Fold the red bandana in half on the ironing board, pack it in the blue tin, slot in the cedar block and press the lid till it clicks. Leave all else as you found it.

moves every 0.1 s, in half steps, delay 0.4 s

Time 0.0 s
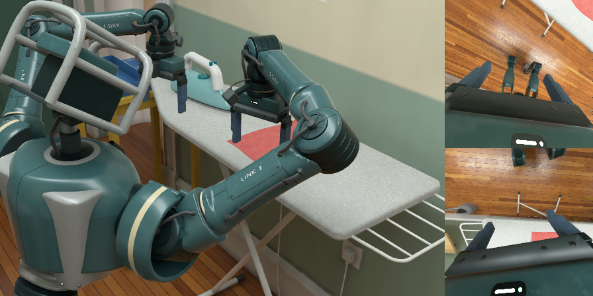C527 R524642520500600500420500560110e545601449 L468639572500600501579500439110e394598579

hold
B504501497
B513504489
B526508479
B539512469
B549514461
B556516455
B560517452
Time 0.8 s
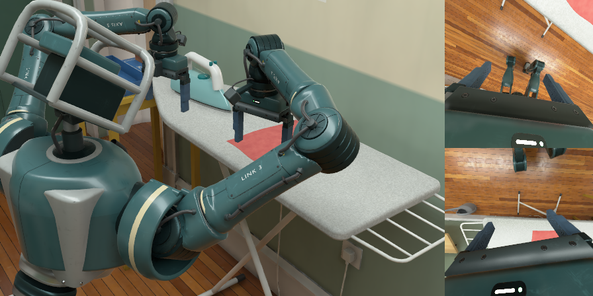C527 R525642520500600500421500561110e546601449 L470638574500600501579500438110e396598582

B561517452
B558516453
B552515458
B543512465
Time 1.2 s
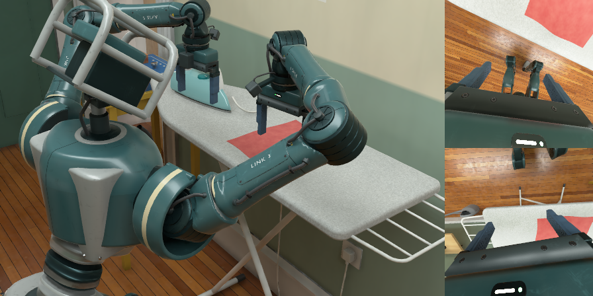C527 R539642530500600500430500571110e550601455 L491638590500600501570500429110e416598604

B532509474
B520506483
hold
hold
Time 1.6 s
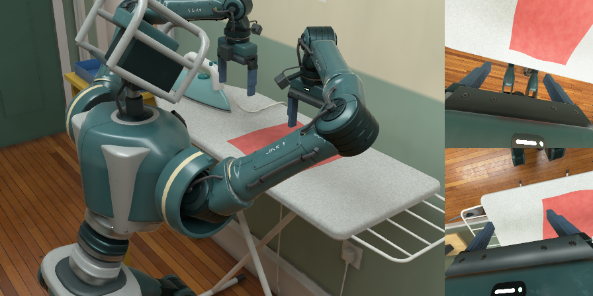C527 R556643538499600500440500580110e556601463 L516639604500600501560500420110e444598629

hold
hold
hold
hold
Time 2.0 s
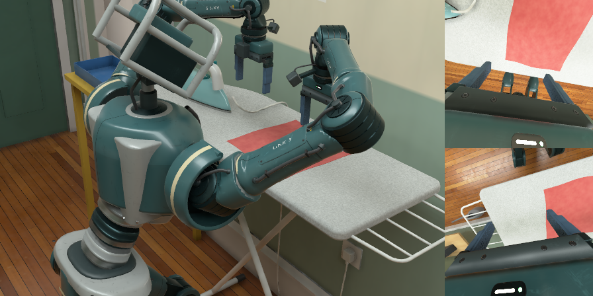C527 R561643540499600500443500582110e559601466 L525639608500600501556500417110e457598637

R500500500500502500500 L500500500500498500500
R502506508500510500500 L502506504500490500500
R503512519500518500496 L507514508500482500496
R504518528500528500500 L508520511500472500500
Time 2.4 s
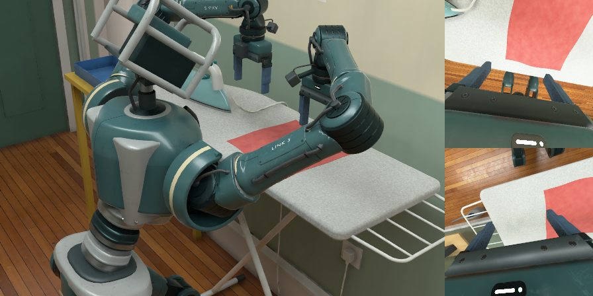C527 R561642540500600500443500582110e559601465 L524639607500600501557500418110e456598637

R504520532500534500497 L510524515500466500494
R505520534500538500500 L510526515500464500500
R506522536500538500500e497486531 L510526515500464500500
R506522536500538500500 L510526515500462500500
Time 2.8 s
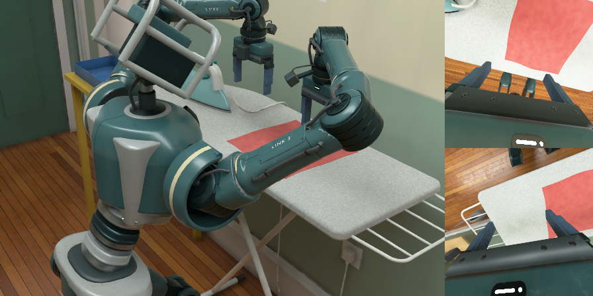C527 R561644542500600500451500587106e559601467 L525640608500600501564500423107e456598637

R505520534502538499496 L510526515500462500495e501498497
R505522534502538499500 L510526515500464500500
R506522533500538500497 L510524515500464500500
R506522536500536500500 L510524515500462500500
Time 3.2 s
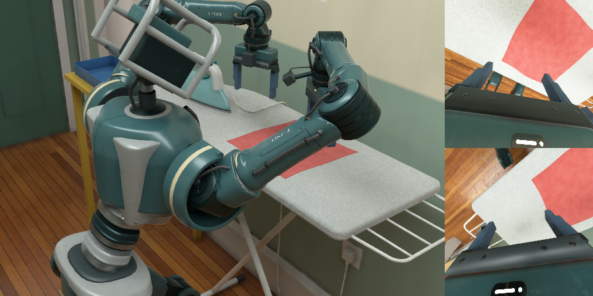C527 R562649550499600500477500597104e559599474 L527646612500600501582500443104e457599638

R505522534500536500500 L510526515500462500496
R505522534502538499500e493490533 L510526515500464500500
R505522534502538499496 L510526515500464500497
R505522534500538500500 L510524515500464500500
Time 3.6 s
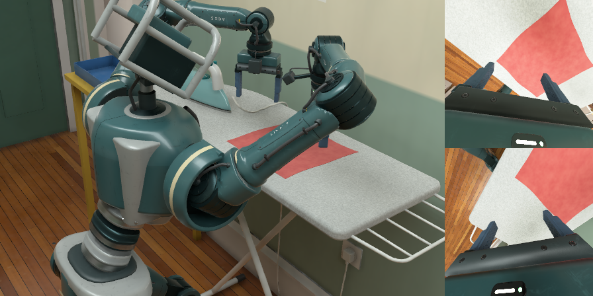C527 R563653557499600500506500600097e559597481 L529651615500600501595500469099e458600637

R505522534500536500500 L511524517500464500500e507500496
R507522535500536500500 L511526517500464500500e506498494
R505520534502538499495 L510524515500462500496
R505522534502538499500 L510524515500462500500
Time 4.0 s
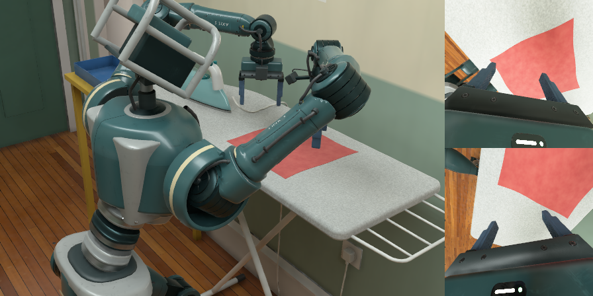C527 R564658565500600500534500594093e558596488 L532657618500600501600500496092e459601638

R505522534500538500500 L510526515500464500497
R506522536500536500500e502512538 L512526514500464500500
R506520533500536500496e505516534 L510526515500464500500
R505518527500532500500e502512529 L508520511500470500500e507512505
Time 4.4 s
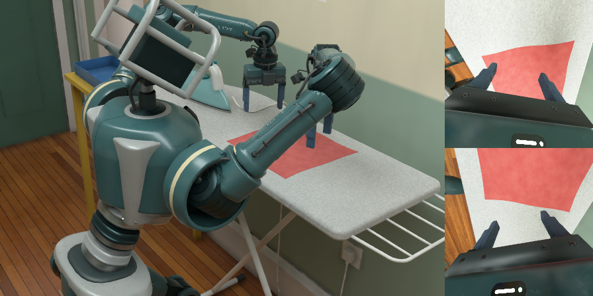C527 R565663572500600500559500581088e557596497 L534662622500600500597500524088e461601637

R502514521502524499500 L506516511500476500500e504518512
R502508512502512499500 L503508505500486500500e503514510
R500502504500504500500 L501502502
R500500500
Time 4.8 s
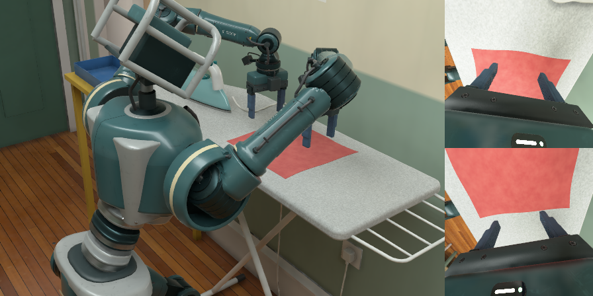C527 R566667578500600500576500565084e558598504 L536667624500600500589500546085e463602637

hold
R500502500 L500502500
R500516500 L502514499
R503534501 L504530498
R504552503 L507544496
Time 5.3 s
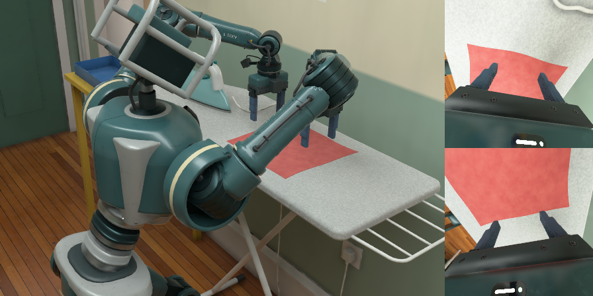C527 R567669581500600500583500555084e557599508 L537669626500600500583500556085e464605639

R504558503500498500500 L507550496
R500550500e520528503 L504544495500498500500
R500534500e518526499 L502530499
R500520500e511516499 L502518499
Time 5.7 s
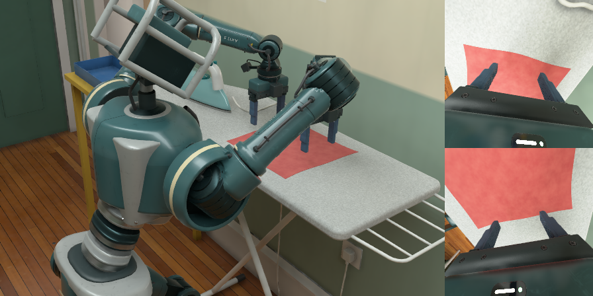C527 R567674581500600500583500555084e558600508 L538673626500600500583500556085e465606639

R500512500 L500512500
hold
hold
R500508500500500500490 L500508500498500501490
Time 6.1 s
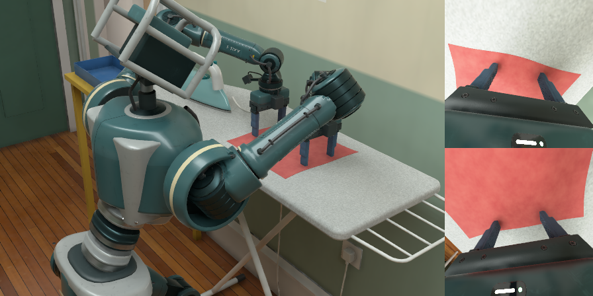C527 R567684582500600500583500556084e562606509 L539682625500600500583500556085e467609640

R500508500500500500490 L500508500498500501490
R500508500500500500490 L500508500498500501490
R501508502499500498490 L498508501498500501490
R501508502499500498490 L498508501498500501490
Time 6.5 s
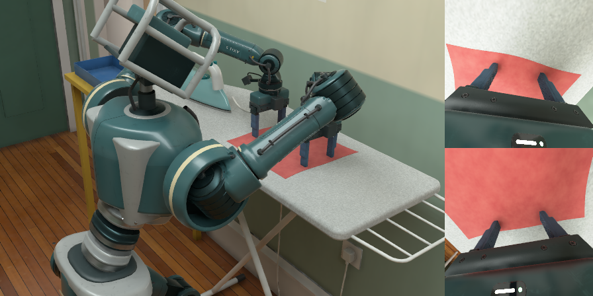C527 R567684582500600500583500556084e562607510 L539682625500600501582499557085e467609640

R503508501500500500490 L498508501499500503490
R503508501500500500490 L500508500499500503490
R503508501500500500490 L500508500499500503490
R502508499499500498490 L498508501498500501490
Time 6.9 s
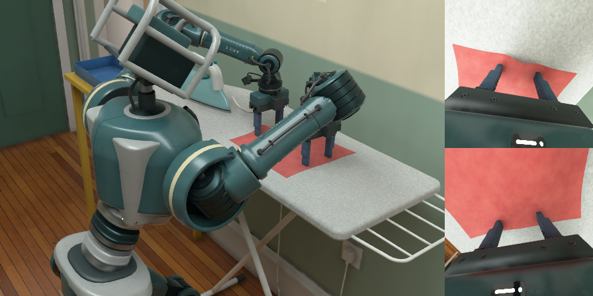C527 R567684582500600500583500556067e562607510 L539682625501600500582499557065e467609640

R502508499500500500490 L497508499498502501490
R502508499500500500490 L497508499499500503490
R503508501500500500490 L500508500499500503490
R502508499499500498490
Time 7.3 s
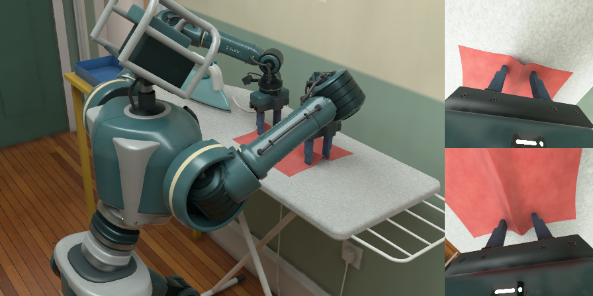C527 R567684582500600500583500556048e562607510 L539682625500600501582499557046e467609640

L498508501498500501497
R502508499500500500497
hold
R503506501500500500490 L498506501499500503490
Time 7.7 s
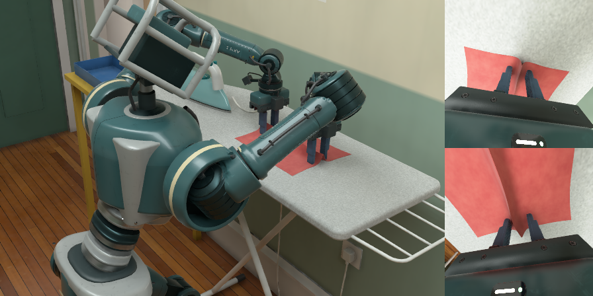C527 R567684582500600500583500556034e562607509 L539682625500600500583499556029e467609640

R503502501499500498490 L498504501499500503490
R502500499499500498492 L498500501500500500491
R500496500500500500492 L497498499500500500492
R500492500500500500493 L500492500500500500492
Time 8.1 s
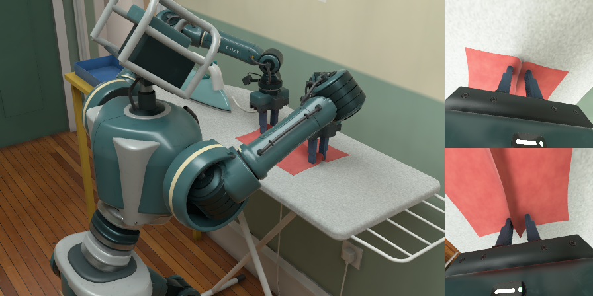C527 R567684582500600501583500556021e562607509 L539682625501600500583499556022e467609640

R500486500 L502486499500500500495
R500478500500500500495 L500478500500500500493
R500468500 L500468500e495484491
R500472500 L500472500
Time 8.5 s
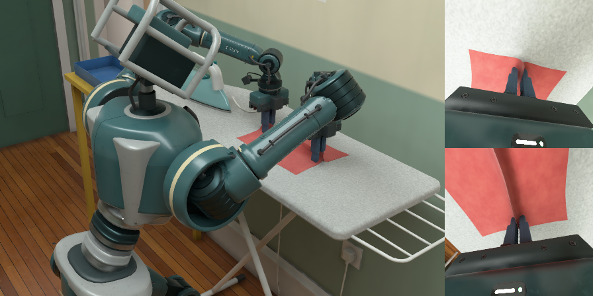C527 R567683582500600500583500556003e562607509 L538682625500600500583500556008e467609640

R500486500 L500486500
hold
hold
R500500500
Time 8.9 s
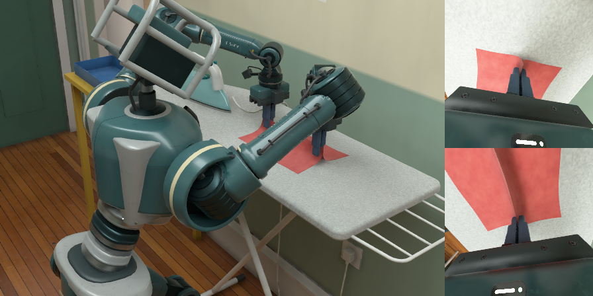C527 R567679582500600500583500556002e561605508 L539677625500600500583500556003e466607639

hold
R504488503 L504488503
R510468506 L510468506
R516444509 L517444511
R521426514 L522426515
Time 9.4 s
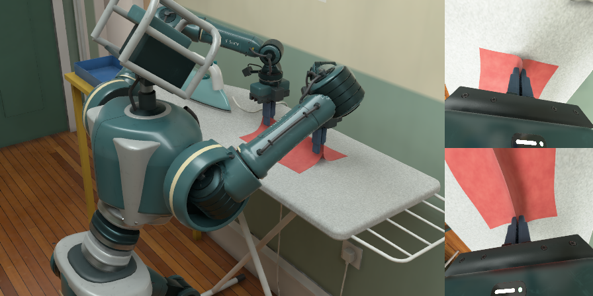C527 R567677582500600500583500556002e561604508 L539675625500600500583500556003e466607639

R515424510 L516424512
R497436499e482476501 L500436500
R478466485501500497500 L478466485502500499500
R461504474503500494500 L461504474504500495500e459480504
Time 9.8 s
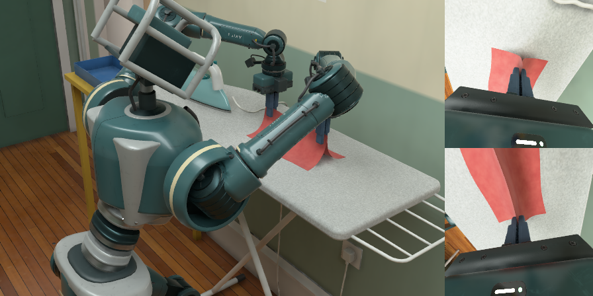C527 R570668583500600500583500556002e560603509 L541667627500600500583500556003e467605638

R454534470506500490500 L453534468506500490500
R454548470510500485500 L453548468510500485500
R457554471515500481500 L457552471513500482500
R460554472516500480500 L459554470514500479500
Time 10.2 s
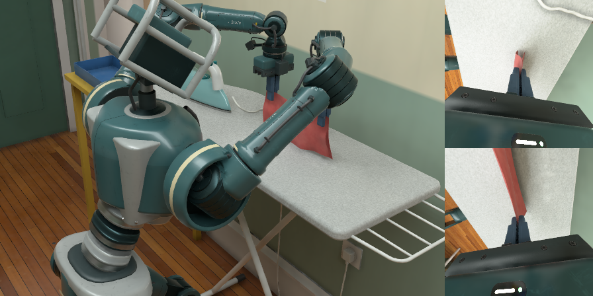C527 R568658582501600501583498556002e557599508 L539656625501600501583498556003e466602635

R458554473514500479500e475470479 L457554471514500479500
R459554474514500479500e466466496 L457554471514500479500e467508515
R462548475513500482500e471474502 L460548472512500480500e476518520
R468540479510498485500e489492501 L467540477509500484500e487522518
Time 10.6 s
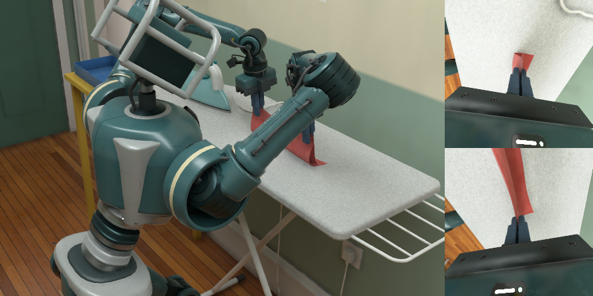C527 R559667576512599508582486555002e556595499 L531665620511599508582486556003e454599638

R479526486508500489540e499500503 L478528485507500492540e496518514
R494508497504500495540 L493512495503500496540
R500496500502500499540 L499498498500500500539
R500496500500500500500 L500496500
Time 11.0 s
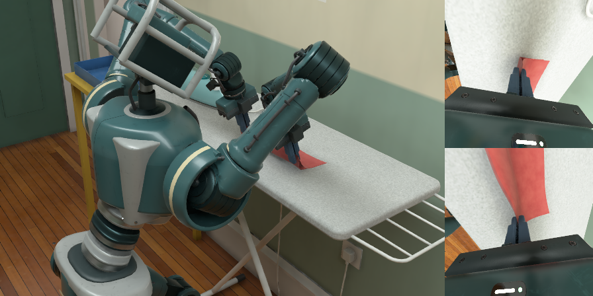C527 R550679570528594519578466553002e550589496 L521676613528594519577466553003e447600641

hold
R500500500
hold
hold
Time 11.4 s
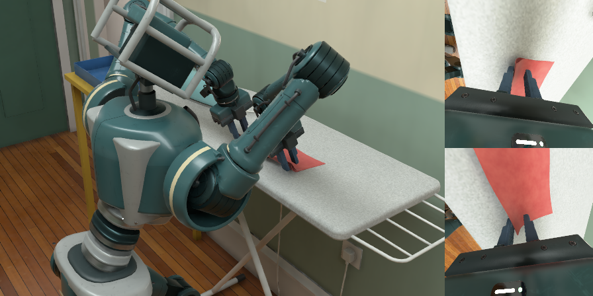C527 R548680569531593522577462552026e550589496 L520679612531593521577462552028e446602643

hold
R500500500500500500460 L500500500500500500460
R500500500500500500460 L500500500500500500460
R500500500500500500460 L500500500500500500460
hold
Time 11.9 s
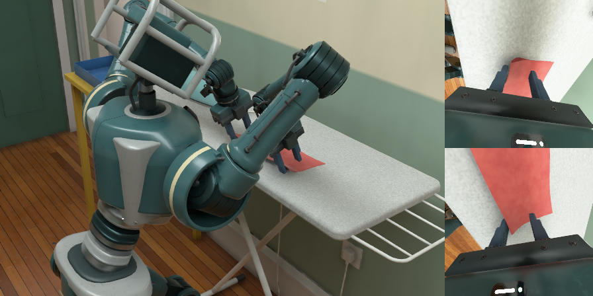C527 R548680569531593521577462552044e550589496 L520679612531593521577463552045e446602643

hold
hold
hold
hold
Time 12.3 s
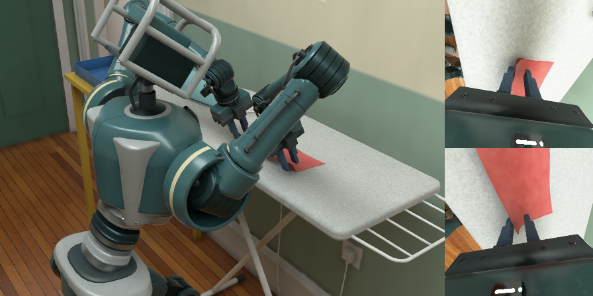C527 R548680569531593521577462552019e550589496 L520679612531593521577463552019e446602643

R497490499 L497490499
R495472498498500501500 L495472498498500501500
R489450497497500504500 L489450497497500504500
R485434494497500506500 L486434496497500504500
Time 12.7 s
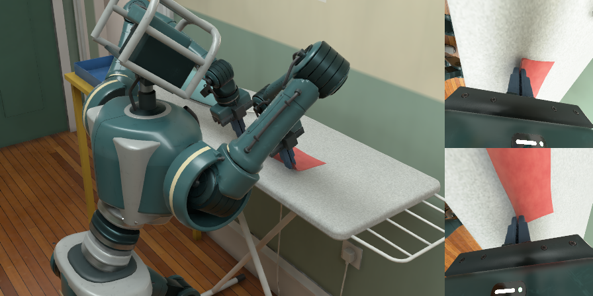C527 R548680569531593521577462552002e550589496 L520679612531593521577463552003e446602643

R477428492495500507500 L480426493497500506500
R470426491493500508500 L472426490496500509500e467482489
R457432487491500512500 L456432485491500514500e462484489
R438442479487500518500 L437442480487500518500
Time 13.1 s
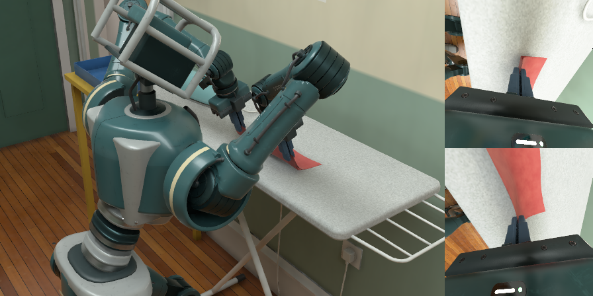C527 R547673568529593520577464552002e549588493 L518671612529593520577465553002e443601642

R430458476486500521500 L429456477486498521500
R437472480487500518500e489492501 L433472477488498520500
R456484485490500515500e491494505 L455484484490500515500
L478494494495500507500
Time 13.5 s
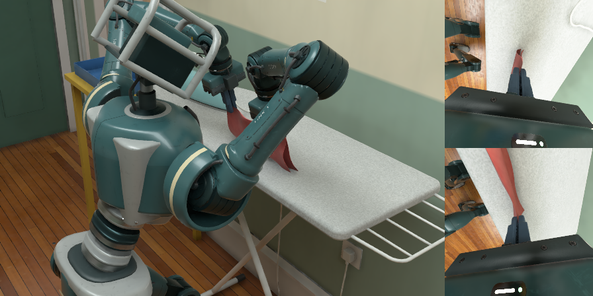C527 R539658566522596515580473554002e547586487 L510656609522596515580473554002e435598641

R497500499
hold
hold
hold
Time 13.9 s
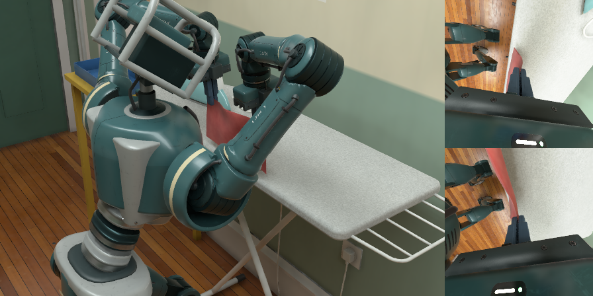C527 R527652562510599507582487556002e545584487 L498650604511599507582487556002e429599641

hold
B499501500
B499502500
B500504500
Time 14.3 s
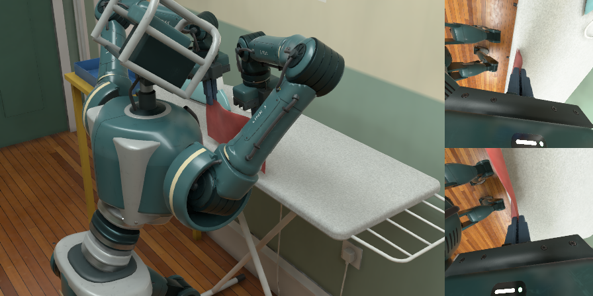C527 R527652562510599507582488556002e545584487 L498650604510599507582488556002e428599641

B500506500
B500508500
B500509500
B500510500
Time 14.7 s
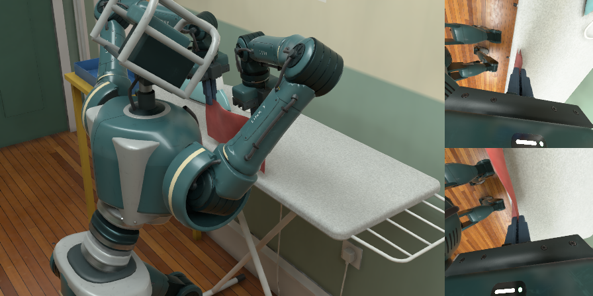C527 R527652562510599507582488556002e545584487 L497650605510599507582488556002e428599641

B500512500
B499514501
B499515501
B499516500
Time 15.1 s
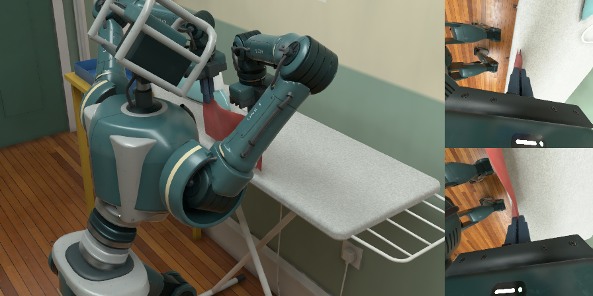C527 R525652565510599507582488556002e543584490 L495650608510599507582488556002e426599644

B500518500
B500520500
B500521500
B499522500
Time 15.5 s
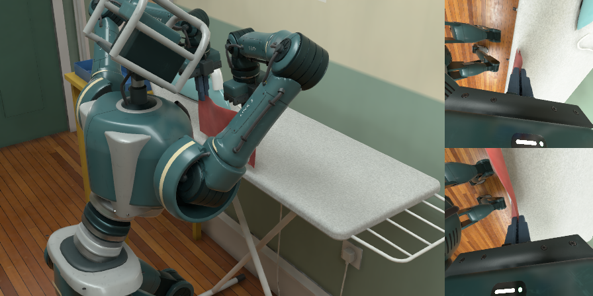C527 R521652569510599507582488556002e540584495 L492650612510599507582488557002e423599648

B499523500
B499525500
B499526501
B499527501
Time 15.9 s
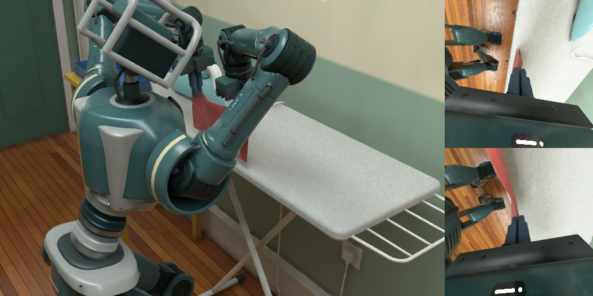C527 R516652577510599507582488556002e535584502 L486650620510599507582488556002e418599655

B499528500
B499530500
B499531500
B499532501
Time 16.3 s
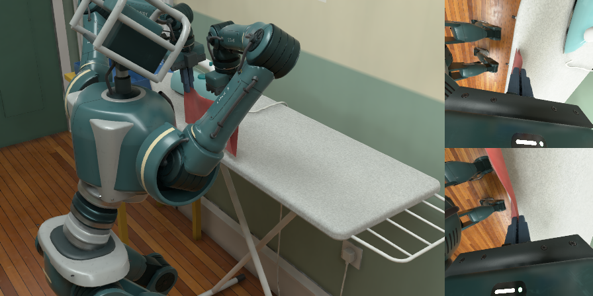C527 R509652586510599507582488556002e528584510 L480650628510599507581488557002e411599663

B499533501
B499534500
B500535500
B499535500
